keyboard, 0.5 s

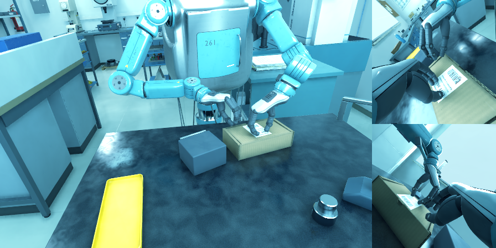R 140 382 694, 41 75 -52, 46 -66 -59, 18, tips 15 31 124, 21 63 125, 4 64 126. L 225 401 656, 0 100 -1, 96 0 27, 26, tips 14 -26 124, 21 -67 125, 4 -67 125. Base. Camera 477, -4 48 88, 100 8 0

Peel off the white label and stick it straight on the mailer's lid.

R> a9 f15 s9 i1 q1 L> a9 r1 w29 q1 middle 1 -1 0
